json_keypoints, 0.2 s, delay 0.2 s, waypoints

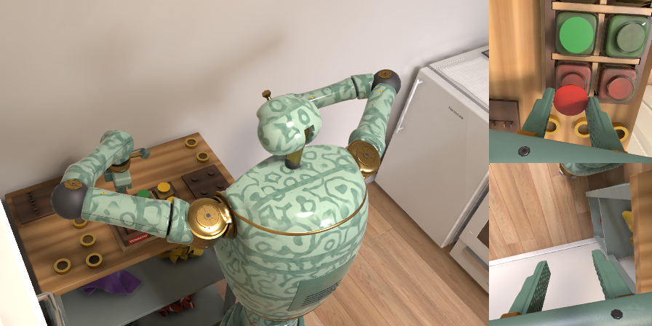R 363 -237 993, 1 1 -100, 0 100 1, 53. L 441 317 985, 1 1 -100, -99 16 -1, 39. Base. Camera -609 646 2238, 56 -42 -71, -51 -85 10
{"right": {"points": [362.2, -238.5, 1112.6, 363.0, -273.4, 992.2, 362.8, -200.9, 993.0]}, "left": {"points": [440.1, 316.4, 1104.7, 411.9, 322.2, 984.5, 470.0, 312.6, 984.9]}, "base": [0.0, 0.0, 0.000]}

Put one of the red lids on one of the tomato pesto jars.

{"right": {"points": [363.2, -237.4, 1112.3, 363.1, -273.7, 992.3, 363.1, -201.1, 992.4]}, "left": {"points": [434.9, 305.5, 1076.8, 413.0, 319.0, 957.1, 461.3, 311.0, 957.3]}, "base": [0.1, 0.1, 0.000]}
